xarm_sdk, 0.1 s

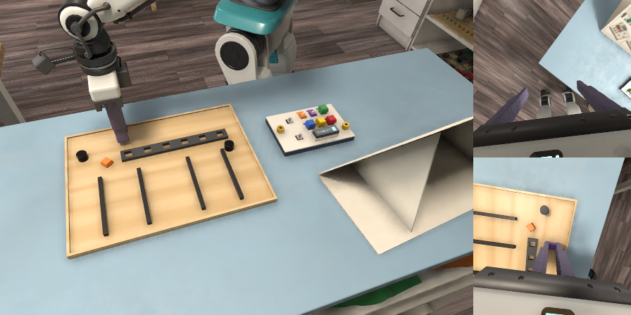R -81 -666 30, 0 0 -100, -69 73 0, 17. L 441 -1 234, 0 0 -100, 0 -100 0, 128. Base. Camera 342 -1037 552, -25 60 -76, 91 41 3
right.set_servo_cartesian([-81.1, -666.1, 30.2, -179.9, -0.2, -136.7])
right.set_gripper_position(116)
left.set_servo_cartesian([440.6, -0.6, 233.9, -180.0, 0.0, 0.1])
left.set_gripper_position(850)
base.move(0.0, 0.0, 0.0)

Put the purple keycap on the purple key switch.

right.set_servo_cartesian([-66.9, -655.9, 57.2, -179.9, -0.1, -136.6])
right.set_gripper_position(1)
left.set_servo_cartesian([440.8, -0.3, 233.8, -180.0, 0.0, 0.1])
base.move(0.1, -0.1, 0.0)
